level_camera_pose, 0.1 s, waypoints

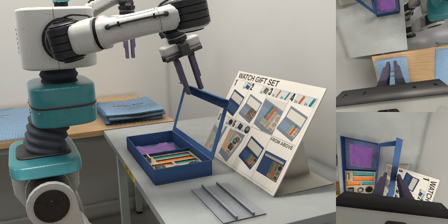R 77 223 1258, 29 95 10, 90 -31 31, 36. L -166 134 1610, 1 100 0, -95 1 -32, 13. Base. Camera 447, -1 23 97, 100 4 0
R519556564529595510590469531036 L459534653501600500405501468013 B500500500

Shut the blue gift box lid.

R520558565529595510590470531036
